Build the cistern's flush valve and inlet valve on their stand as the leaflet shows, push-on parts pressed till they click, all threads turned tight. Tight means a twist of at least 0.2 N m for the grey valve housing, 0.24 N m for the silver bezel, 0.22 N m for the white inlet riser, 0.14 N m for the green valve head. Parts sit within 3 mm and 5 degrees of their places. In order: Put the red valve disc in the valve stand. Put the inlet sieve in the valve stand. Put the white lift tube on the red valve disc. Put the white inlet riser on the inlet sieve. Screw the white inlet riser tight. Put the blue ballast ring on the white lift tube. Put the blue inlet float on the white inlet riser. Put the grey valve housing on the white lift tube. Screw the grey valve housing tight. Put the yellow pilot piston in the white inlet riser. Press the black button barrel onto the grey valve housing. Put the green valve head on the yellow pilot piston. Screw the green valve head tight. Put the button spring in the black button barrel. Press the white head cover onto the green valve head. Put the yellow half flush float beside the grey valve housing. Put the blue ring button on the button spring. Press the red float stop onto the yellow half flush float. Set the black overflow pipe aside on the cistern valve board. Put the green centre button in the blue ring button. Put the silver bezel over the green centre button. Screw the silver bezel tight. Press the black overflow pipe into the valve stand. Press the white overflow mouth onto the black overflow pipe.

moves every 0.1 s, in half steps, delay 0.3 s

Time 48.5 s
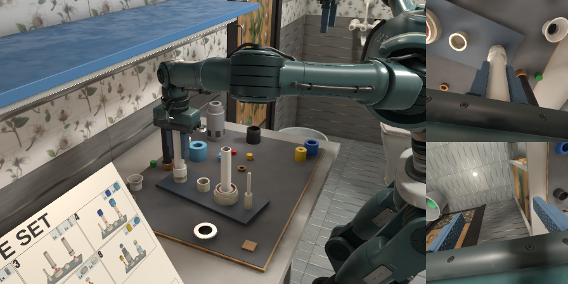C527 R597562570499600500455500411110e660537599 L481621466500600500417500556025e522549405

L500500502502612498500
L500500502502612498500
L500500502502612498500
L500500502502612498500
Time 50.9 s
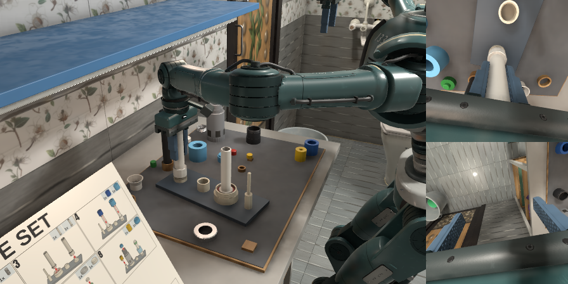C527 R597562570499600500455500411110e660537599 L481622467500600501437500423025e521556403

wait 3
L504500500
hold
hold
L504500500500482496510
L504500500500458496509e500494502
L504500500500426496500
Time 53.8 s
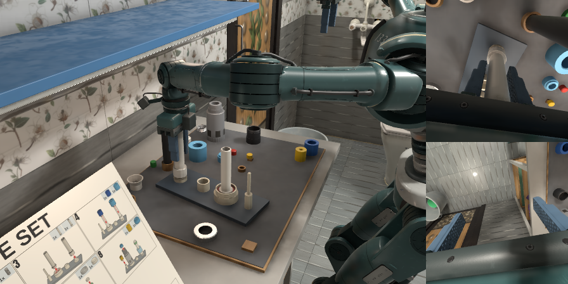C527 R597562570499600500455500411110e660537599 L481621466501600500536499593034e521552404

L500500500498388500500
L502502500500388500500
L500500500500390500500
L500500500498388498500e500488506
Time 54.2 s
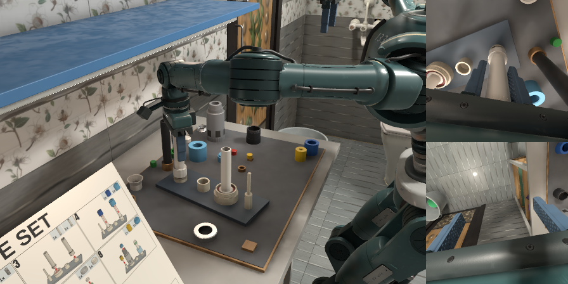C527 R597562570499600500455500411110e660537599 L481621466501600500456500590034e521550405

L500500500498390498500
L500498502498406500500
L500500500500428500500
L500500500500460500500
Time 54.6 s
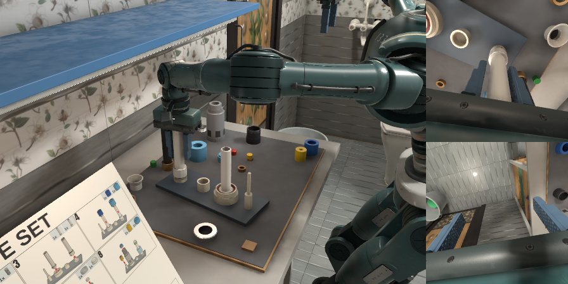C527 R597562570499600500455500411110e660537599 L481622466501600500404501530034e522549405

L500500498500486500500
L500500500
L500500500500500500484
hold
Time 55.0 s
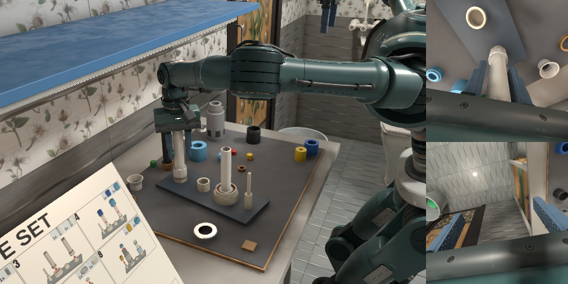C527 R597562570499600500455500411110e660537599 L481622466501600501403501477034e522548405

hold
hold
L502500502500504498500
L502500502500524498500
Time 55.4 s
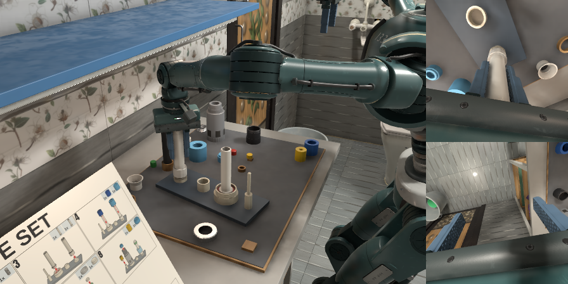C527 R597562570499600500455500411110e660537599 L481622466500600501403500476026e522548405

L502500500500548498490
L502500500500576498500
L502500502502598498500
L502500502502608498500
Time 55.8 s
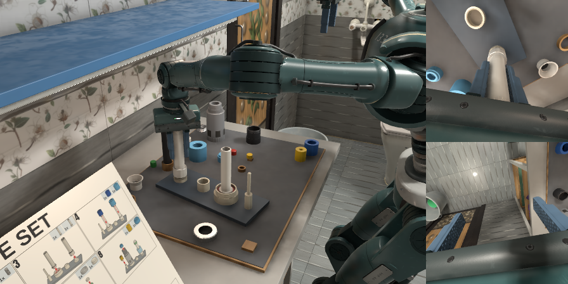C527 R597562570499600500455500411110e660537599 L481622466500600500402500482025e522548405

L502500502502610498500e500502500
L504500502502610498500
L504500502502610498500
L504500502502608498500
